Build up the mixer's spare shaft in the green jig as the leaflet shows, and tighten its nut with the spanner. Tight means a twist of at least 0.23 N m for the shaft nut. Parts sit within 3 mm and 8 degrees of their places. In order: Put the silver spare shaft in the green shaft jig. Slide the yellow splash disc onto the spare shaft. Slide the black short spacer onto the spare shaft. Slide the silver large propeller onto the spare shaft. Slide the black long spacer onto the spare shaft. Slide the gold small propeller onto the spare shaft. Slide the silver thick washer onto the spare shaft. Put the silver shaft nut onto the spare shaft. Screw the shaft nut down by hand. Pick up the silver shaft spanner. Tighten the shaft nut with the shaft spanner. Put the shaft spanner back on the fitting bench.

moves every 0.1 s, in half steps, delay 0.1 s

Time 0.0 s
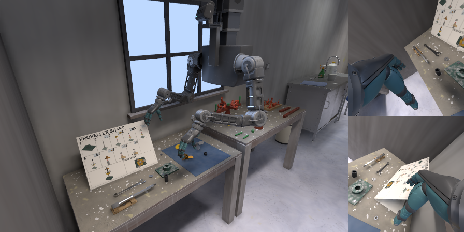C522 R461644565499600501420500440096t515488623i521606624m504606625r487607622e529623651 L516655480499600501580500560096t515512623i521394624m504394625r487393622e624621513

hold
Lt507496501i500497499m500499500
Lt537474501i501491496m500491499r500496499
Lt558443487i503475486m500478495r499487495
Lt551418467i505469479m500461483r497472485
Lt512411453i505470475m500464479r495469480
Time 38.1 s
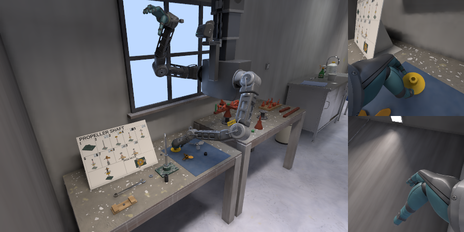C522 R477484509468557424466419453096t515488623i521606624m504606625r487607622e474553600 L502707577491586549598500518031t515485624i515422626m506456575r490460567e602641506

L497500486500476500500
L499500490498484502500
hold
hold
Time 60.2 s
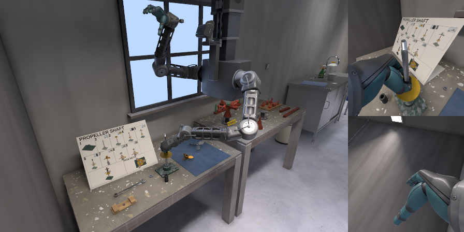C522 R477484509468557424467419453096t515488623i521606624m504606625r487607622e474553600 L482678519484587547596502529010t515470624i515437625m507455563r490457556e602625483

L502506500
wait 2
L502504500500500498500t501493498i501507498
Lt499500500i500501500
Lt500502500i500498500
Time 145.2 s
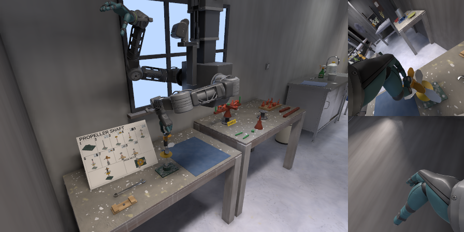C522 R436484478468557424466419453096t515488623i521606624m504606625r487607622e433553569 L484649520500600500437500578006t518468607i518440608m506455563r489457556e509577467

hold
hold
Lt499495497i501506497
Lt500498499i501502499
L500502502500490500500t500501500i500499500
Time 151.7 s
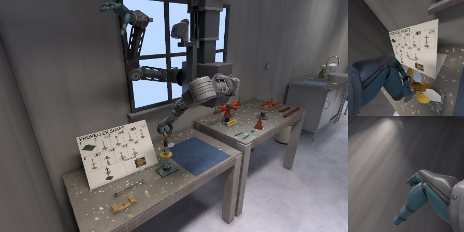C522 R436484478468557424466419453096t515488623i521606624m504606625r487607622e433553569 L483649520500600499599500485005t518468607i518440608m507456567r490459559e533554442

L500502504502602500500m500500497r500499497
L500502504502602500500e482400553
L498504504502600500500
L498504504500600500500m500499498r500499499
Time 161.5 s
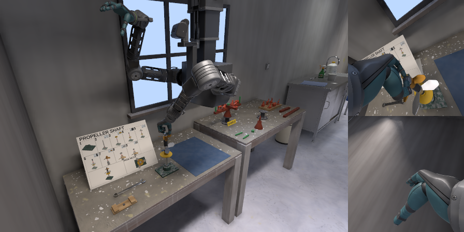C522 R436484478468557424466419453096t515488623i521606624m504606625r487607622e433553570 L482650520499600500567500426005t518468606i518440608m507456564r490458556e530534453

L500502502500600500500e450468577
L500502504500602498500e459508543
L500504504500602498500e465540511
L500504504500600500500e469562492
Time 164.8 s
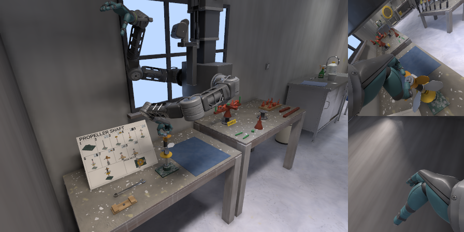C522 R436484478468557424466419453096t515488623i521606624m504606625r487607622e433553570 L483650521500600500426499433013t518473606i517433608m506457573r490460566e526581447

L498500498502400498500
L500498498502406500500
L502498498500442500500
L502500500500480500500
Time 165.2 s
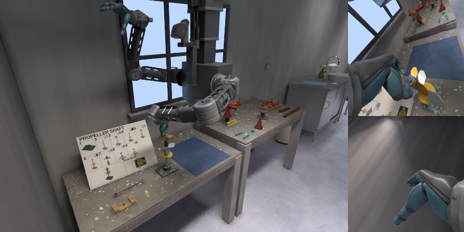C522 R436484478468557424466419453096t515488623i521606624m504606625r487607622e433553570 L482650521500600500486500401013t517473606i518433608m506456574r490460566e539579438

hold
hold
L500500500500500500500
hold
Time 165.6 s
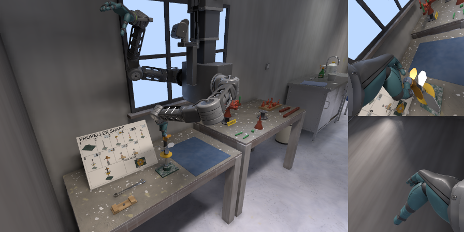C522 R436484478468557424466419453096t515488623i521606624m504606625r487607622e433553570 L482650521500600500490500400013t517473606i518433608m506456574r490460566e539579438

hold
hold
L498480496t499505500i499495499
L489464491500496500500t499506501i499495500
L462478471502484500500t499505500
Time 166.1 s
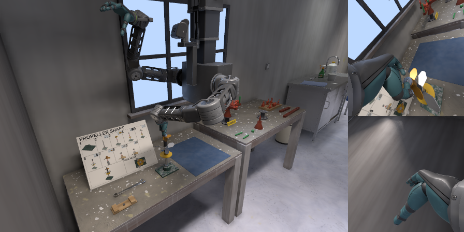C522 R436484478468557424466419453096t515488623i521606624m504606625r487607622e433553570 L482647520500600500490500400017t517475606i517431608m506456574r490460566e540577437

L435508453502474500500i500499500
L422528442502470500500
L420536442502470500500t500499500
L420540440504470500500
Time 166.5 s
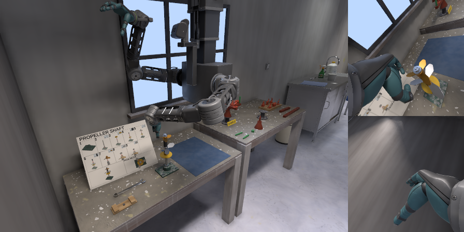C522 R436484478468557424466419453096t515488623i521606624m504606625r487607622e433553570 L468649510500600502509502400021t516478606i517429608m506456574r490460566e539580438

L420542440504468500500
L420542440502468502500
L420542442502468502500
L420542442502468502500
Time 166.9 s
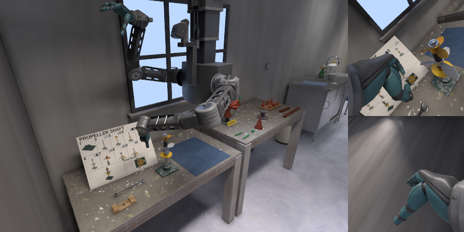C522 R436484478468557424466419453096t515488623i521606624m504606625r487607622e433553570 L451658498499600504532504405020t517478606i517429608m506456574r490460566e535587442

L420542442502468502500
L420540440502470502500
L422540442502470502500
L433534451500474502500
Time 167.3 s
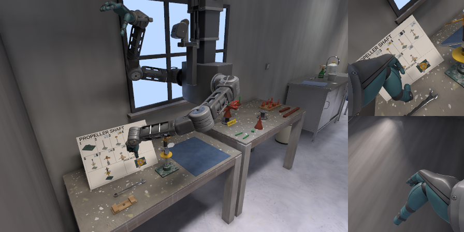C522 R436484478468557424466419453096t515488623i521606624m504606625r487607622e433553570 L433667485498600506553506415020t517478606i517429608m506456574r490460566e528593450

L450528464500480502500
L471514480500488502500
L490504493
hold
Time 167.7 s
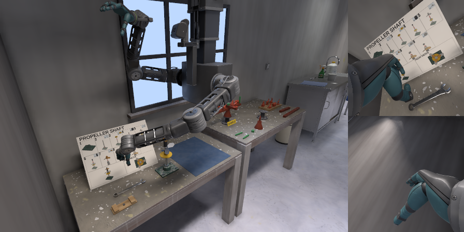C522 R436484478468557424466419453096t515488623i521606624m504606625r487607622e433553570 L424671478496600506563507423020t516478606i517429608m506456574r490460566e523596455

hold
R500504500 L500504500
R500512500e500514496 L500512500e500510500
R500524500e502528496 L500526502e500524498
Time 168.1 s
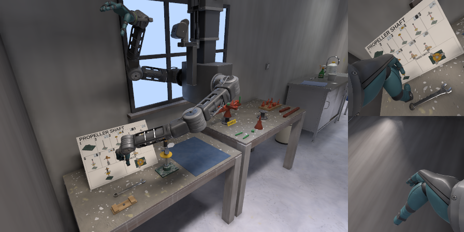C522 R436485478468557424466419453096t515488623i521606624m504606625r487607622e433554569 L424672478496600506563507423020t517478606i517429608m506456574r490460566e523597455

R500538500e502538498 L502538500e500538498
R500546500e498546500 L500546500e500544502
R500552500e496550502 L500552500e498546506
R500544500e498544502 L500546500e498542504
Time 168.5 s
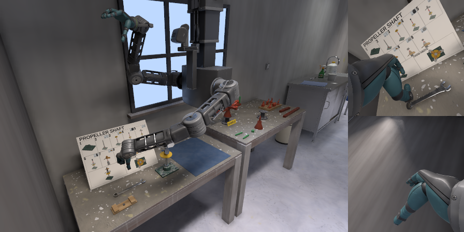C522 R436494478468557424466419453096t515488623i521606624m504606625r487607622e433564569 L424681478496600506563507423020t516478606i517429608m506456574r490460566e523606455

R500540500e500538500 L500540500e500540500
R500540500e500540500 L498538500e500540498
R500544500e500544500 L500544500e500544500
R500542500e500542500 L500544500e500542500
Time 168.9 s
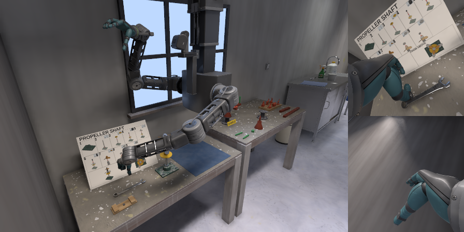C522 R436503478468557424466419453096t515488623i521606624m504606625r487607622e433573569 L424690478496600506563507423020t516478606i517429608m506456574r490460566e523615455

R500542500e500542500 L500542500e500542500
R500542500e500542500 L500540500e500542500
R500538500e500540500 L500538500e502540498
R500542500e500542500 L500542500e500542500
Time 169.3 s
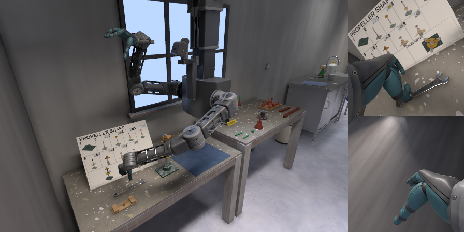C522 R436513478468557424466419453096t515488623i521606624m504606625r487607622e433582569 L424701478496600506563507423020t517478606i517429608m506456574r490460566e523624455

R500542500e500542500 L500542500e500542500
R500538500e502538498 L500538502e500540498
R500526500e504530498 L500528500e503534492
R500514500 L500514498e502520494
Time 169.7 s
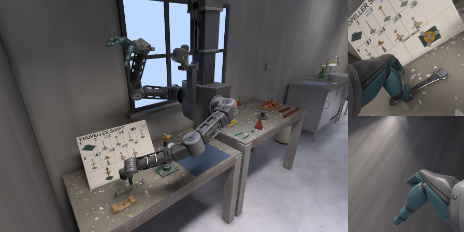C522 R436521478468557424466419453096t515488623i521606624m504606625r487607622e433590569 L424709478496600506563507423020t517478606i517429608m506456574r490460566e523633455

hold
hold
hold
hold
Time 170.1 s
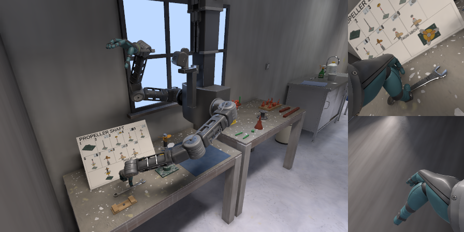C522 R436521478468557424466419453096t515488623i521606624m504606625r487607622e433590569 L424709478496600506563507423020t517478606i517429608m506456574r490460566e523633455

L502504500t500499500i500501500
L504514502i500502500
L510526503t500496499i500504499m500500498r500500498
L514534503t500499500i500501500m500501500r500501500
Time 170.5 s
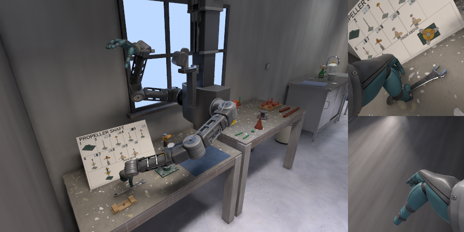C522 R436522478468557424466419453096t515488623i521606624m504606625r487607622e433590569 L425711478496600506563507423019t517477606i517430608m506456574r490460566e524635455

L516540501t501496499i501504499m500500499r500500499
L512536501t500501500i500501500m500500501r500500501
L510532503t500497499i500504499m500500499r500499499
L506522502498502500500t500501500i500501500m500500501r500500501
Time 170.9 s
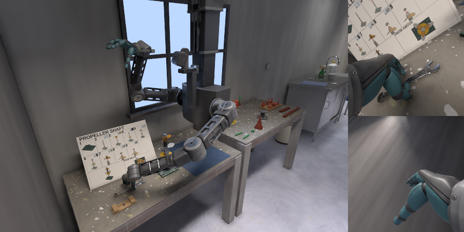C522 R436522478468557424466419453096t515488623i521606624m504606625r487607622e433590569 L428718479496600506563507423015t517474606i517433607m506456573r490460565e525639456

L504516500t500500501i500499501
L500508500500500500500t500501501
L502508500
hold
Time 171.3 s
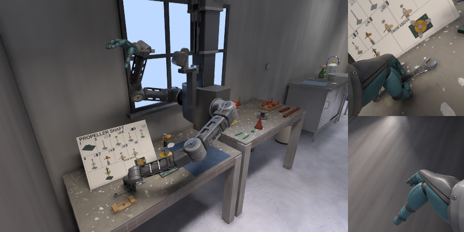C522 R436522478468557424466419453096t515488623i521606624m504606625r487607622e433590569 L428720479496600505563507422014t517473605i517432608m506456574r490460566e525639456

Lt500501502
Lt500497502i500505500
hold
Lt500497502i501505500
Lt500497501i501505500
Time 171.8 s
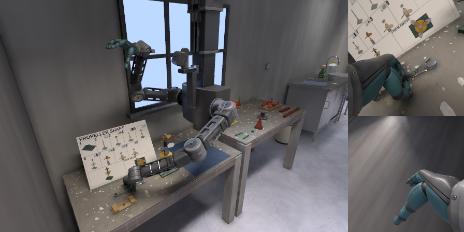C522 R436522478468557424466419453096t515488623i521606624m504606625r487607622e433590569 L428720478496600505563506423010t518471605i518436608m506456574r490460566e525639456

Li501505500
Li500505500
Lt500502501i500501500
Lt500494498i501507496m500500498r500500499
Lt502486494i503513492m500500497r500500497
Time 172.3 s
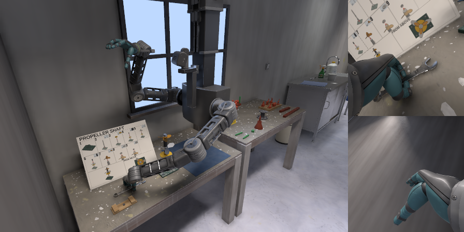C522 R436522478468557424466419453096t515488623i521606624m504606625r487607622e433590569 L428720479495600505563507422007t518470605i518440608m506456574r490460566e525639456

Lt502481491i504518488m500500497
Lt502483492i503517489m500500497r500500497
Lt501482492i501519490m500500497r500500497
Lt502482492m500500497
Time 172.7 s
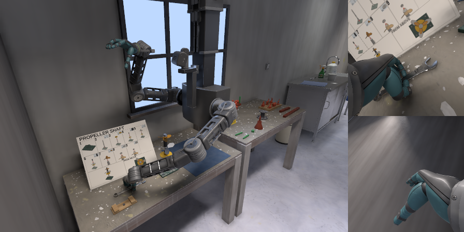C522 R436522478468557424466419453096t515488623i521606624m504606625r487607622e433590569 L428720478495600505563507422003t517467604i518441607m506456570r490460563e525639456

Li504519489m500500497r500500497
Lm500500497r500499497
Lt502484492i503517489m500500497
Lt502488494i503515492m500500497r500499498
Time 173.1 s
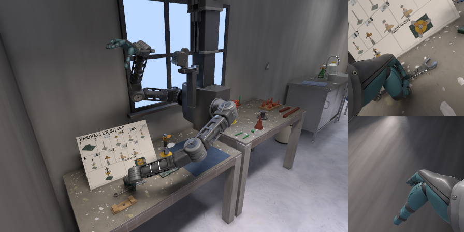C522 R436522478468557424466419453096t515488623i521606624m504606625r487607622e433590569 L428720478495600505563507422003t517467605i518441608m506456566r490459559e525639456

L502506504t502491496i502512494m500499498r500499498
Lt502494498i502509496r500499499
L500504502t501496498i501507496m500499500
L502502502t501499499i501504498m500500502r500500502
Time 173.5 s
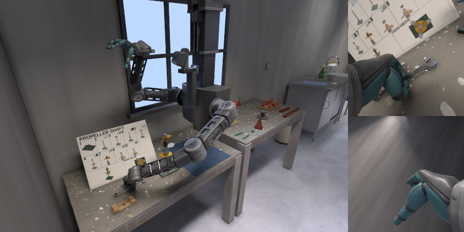C522 R436522478468557424466419453096t515488623i521606624m504606625r487607622e433590569 L428720478495600505563507422004t518467606i519440608m506455564r490458557e525639456

L502498504m500501503r500500503
L500486502m500501503r500501503
L500470500m500500503
L502450504500504500500t500498499i501506497m500500501
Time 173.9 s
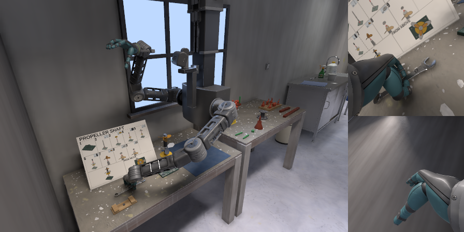C522 R436522478468557424466419453096t515488623i521606624m504606625r487607622e433590569 L429716479496600505562507422004t519467606i519440608m506456568r490459560e526637454

L507436511500506500500
L515426521500512500500t500496498i501507497m500500499r500499499
L520420530500518500500t499497499i500506498
L522418534502520500500t499497498r500499500
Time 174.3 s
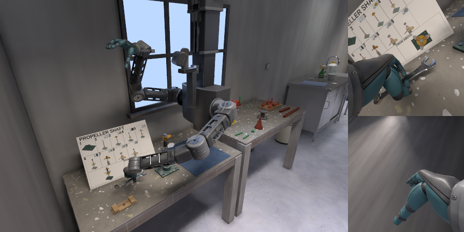C522 R436522478468557424466419453096t515488623i521606624m504606625r487607622e433590569 L432702483496600505556507417004t518467606i518440609m506456567r490458559e528628448

L522416534502520500500m500500501r500501501
L524416534500520500500
L523418536500520500500
L523420538502520500500
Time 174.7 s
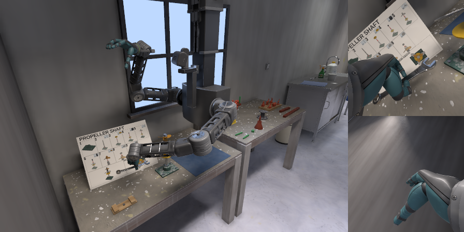C522 R436522478468557424466419453096t515488623i521606624m504606625r487607622e433590569 L437684491496600506543507410004t518468607i518441609m506456568r490459560e530620444

L525420538502520500500
L527420540502520500500
L529422542500520498500
L531426546500520498500
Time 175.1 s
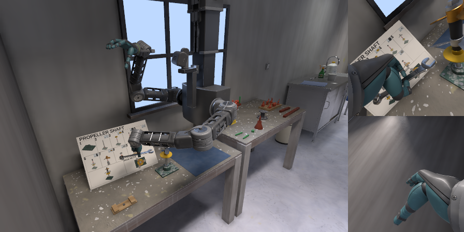C522 R436522478468557424466419453096t515488623i521606624m504606625r487607622e433590569 L443667500497600507529508405004t518468607i518441609m506456568r490459560e531612442

L531428548502518500500
L533430548502518500500
L533432547500520500500
L529442542500518500500
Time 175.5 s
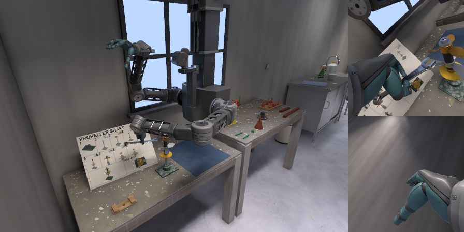C522 R436522478468557424466419453096t515488623i521606624m504606625r487607622e433590569 L450652510498600508515508401004t518467607i518441609m506456568r490459560e531605442

L522456534502512498500
L513476519502506498500
hold
hold
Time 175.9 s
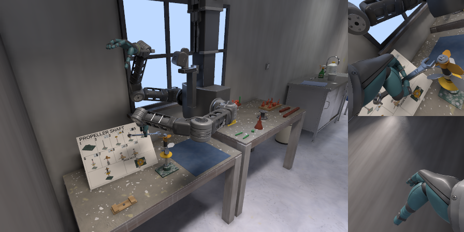C522 R436522478468557424466419453096t515488623i521606624m504606625r487607622e433590569 L453646515499600509509509401004t518467607i518441609m506456568r490459560e530603443

hold
L504504502498504500500
L508508505496508500500
L512512505496510500500
L514514505496510500500
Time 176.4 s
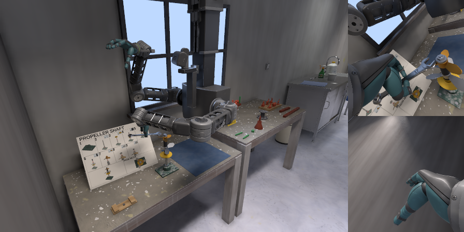C522 R436522478468557424466419453096t515488623i521606624m504606625r487607622e433590569 L454647515500600507505507400004t518467607i518441609m506456568r490459560e529603444

L514512505496508500500
L512508503
L508506503t500495497i502507496m500500499r500499499
L506506500500500500500
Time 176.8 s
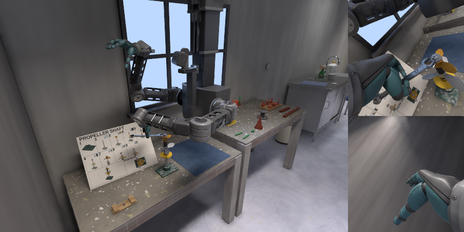C522 R436522478468557424466419453096t515488623i521606624m504606625r487607622e433590569 L457650516500600505501505400004t518467607i518441609m506456568r490459560e530603443

L502506500
L500506500t500496498i501506497
hold
hold
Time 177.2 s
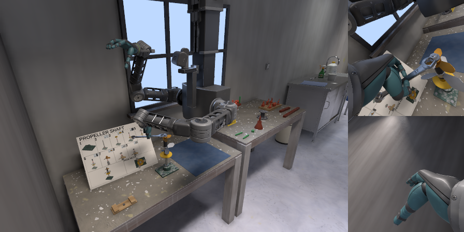C522 R436522478468557424466419453096t515488623i521606624m504606625r487607622e433590569 L457651516500600505501505400004t518467607i519441609m506456567r490458560e530604443

Li500506497m500500501r500501501
hold
hold
L500498504
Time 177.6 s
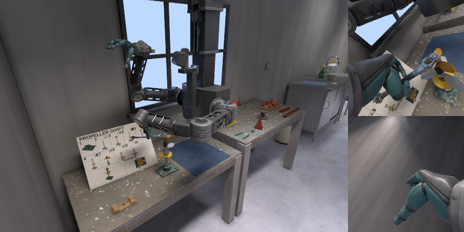C522 R436522478468557424466419453096t515488623i521606624m504606625r487607622e433590569 L457651516500600505501505400004t518468607i518441609m506456568r490459560e530604443

L500496506
L500496504500498500500
L502498498500496500500
L507500490500494500500
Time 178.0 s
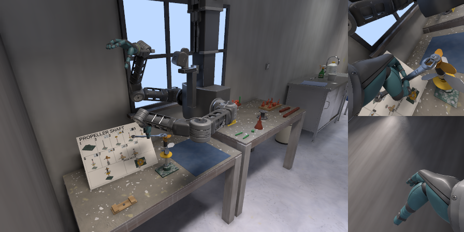C522 R436522478468557424466419453096t515488623i521606624m504606625r487607622e433590569 L457651517500600505502505400004t517468607i518441609m506456568r490459560e530604443

L511500487500490500500
L511500481500484500500
L510500477500478502500
L512498475500472500500
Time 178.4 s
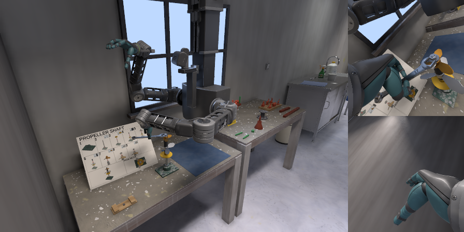C522 R436522478468557424466419453096t515488623i521606624m504606625r487607622e433590569 L459651514500600505511505401004t518468607i518441609m506456568r490459560e536603439

L514498475500466500500
L514500475500464500500
L514500477500466500500
L511498481500474500500
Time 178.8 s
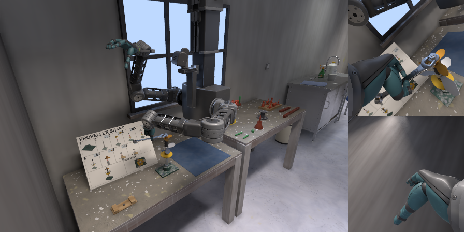C522 R436522478468557424466419453096t515488623i521606624m504606625r487607622e433590569 L462651508498600505535505407004t518468607i518441609m506456568r490459560e545600434

L511498487500480500500
L509500493504486502500
L506500494508490505500
L506500496502492500500
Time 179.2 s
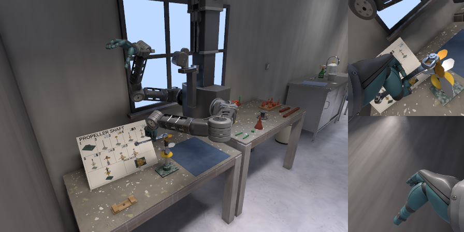C522 R436522478468557424466419453096t515488623i521606624m504606625r487607622e433590569 L464651505496600507549508413004t518468607i518441609m506456568r490459560e551599432

L504498500494492498500
L504498500490492495500
L506500500490494495500
L506500500498496498500
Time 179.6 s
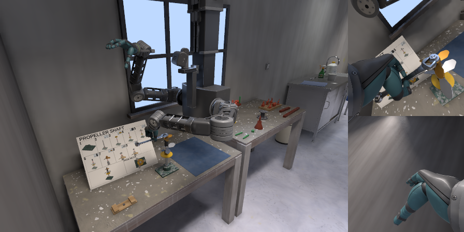C522 R436522478468557424466419453096t515488623i521606624m504606625r487607622e433590569 L465651505498600502553503416004t517468607i518441609m506456568r490459560e551596433

L504500502506498502500
hold
L500498500
hold
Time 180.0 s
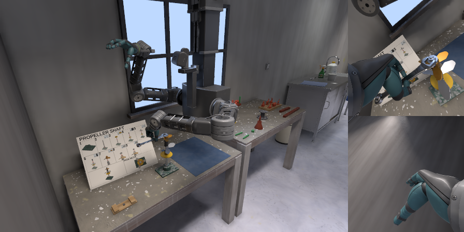C522 R436522478468557424466419453096t515488623i521606624m504606625r487607622e433590569 L466651505498600504555505416004t518468607i518441609m506456568r490459560e552596432

hold
L506500496500494500500
L512500497500492500500
L508500507500504502500
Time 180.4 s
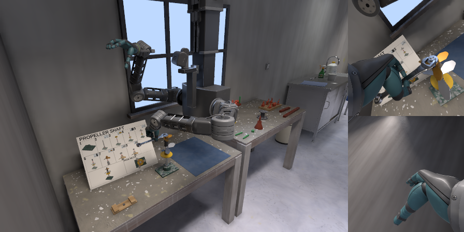C522 R436522478468557424466419453096t515488623i521606624m504606625r487607622e433590569 L466651505497600504557505418004t518468607i518441609m506456568r490459560e554596431

L501500516500516500500
L503500510500504500500e494492504
L510500499500488500500
L508498501500496500500
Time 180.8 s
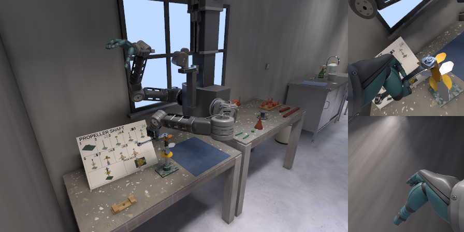C522 R436522478468557424466419453096t515488623i521606624m504606625r487607622e433590569 L467651506497600504555505416004t518468607i518441609m506456568r490459561e553595432

L499500512500512500500
L499500514500510500500t500495497i501506498m500500501
L506500504500496500500
hold
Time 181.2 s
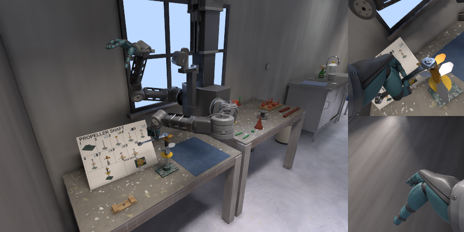C522 R436522478468557424466419453096t515488623i521606624m504606625r487607622e433590569 L467651508497600504553505415004t517467607i518441609m506456568r490459561e552595432

L506500500
hold
hold
L496500504500508500500
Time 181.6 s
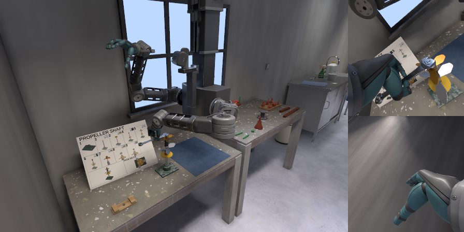C522 R436522478468557424466419453096t515488623i521606624m504606625r487607622e433590569 L468651508497600504554505416004t517468607i518441609m506456569r490459561e553595432

L489500511498516500500t500494496i501507496m500500499
L483500519496526500500t500493496i501508496r500499499
L480500525496532498500t500495497i501506497
L482500529498536498500
